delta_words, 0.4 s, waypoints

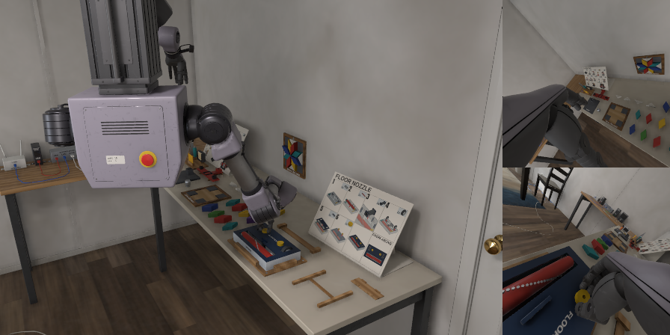R 38 898 1674, -1 100 0, -71 -1 70, 21, tips 14 26 125, 22 62 125, 5 62 125, -12 43 55, -28 40 51. L -298 299 1845, 0 100 0, -1 0 -100, 96, tips 15 12 123, 26 -105 124, 5 -106 125, -16 -106 122, -40 -102 103. Base. Camera 967, -1 35 94, 100 2 0

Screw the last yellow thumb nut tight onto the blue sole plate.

R right 2 away 2 cw 53 close 15t502508498i500496499m500496498r500500501l500500500 L right 0 tipaway 0 B500500500
